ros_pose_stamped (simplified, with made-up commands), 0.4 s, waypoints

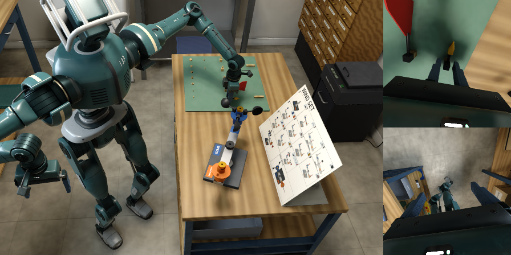R 258 -386 265, 0 -1 -100, -62 -78 1, 110. L 290 552 43, -2 -3 -100, 70 -71 1, 28. Base. Camera 931 -548 1182, -42 53 -74, 76 65 4
right_pose: {position: {x: 0.2575, y: -0.3865, z: 0.2651}, orientation: {x: 0.944, y: -0.330, z: 0.002, w: 0.004}}
right_gripper: {position: 0.1100}
left_pose: {position: {x: 0.2902, y: 0.5524, z: 0.0428}, orientation: {x: 0.926, y: 0.378, z: -0.016, w: 0.011}}
left_gripper: {position: 0.0284}
base: {forward: 0.0000, left: 0.0000, turn_left: 0.000}

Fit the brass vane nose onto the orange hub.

right_pose: {position: {x: 0.2574, y: -0.3864, z: 0.2648}, orientation: {x: 0.944, y: -0.330, z: 0.002, w: 0.004}}
left_pose: {position: {x: 0.2903, y: 0.5524, z: 0.0431}, orientation: {x: 0.926, y: 0.378, z: -0.016, w: 0.011}}
left_gripper: {position: 0.0004}
base: {forward: -0.0001, left: 0.0001, turn_left: 0.000}
